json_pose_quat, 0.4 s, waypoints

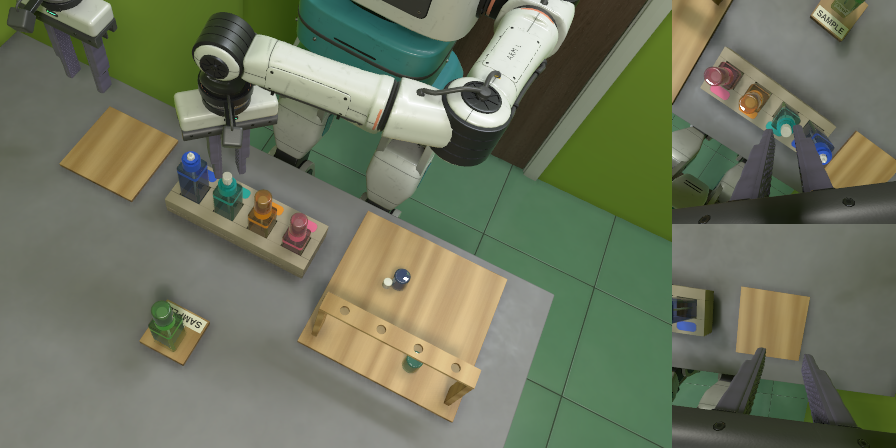R 433 -324 188, 0 0 -100, 6 -100 0, 47. L 445 -51 179, 0 0 -100, 74 -67 0, 25. Base. Camera 869 256 1008, -46 -13 -88, -49 86 13
{"right": {"position": [0.433, -0.324, 0.188], "rotation": [0.000, -1.000, -0.031, 0.001], "gripper": 0.047}, "left": {"position": [0.445, -0.051, 0.179], "rotation": [0.001, 0.915, 0.404, 0.002], "gripper": 0.025}, "base": [0.000, 0.000, 0.000]}

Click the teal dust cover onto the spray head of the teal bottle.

{"left": {"position": [0.452, 0.025, 0.180], "rotation": [-0.005, 0.942, 0.335, 0.018]}}
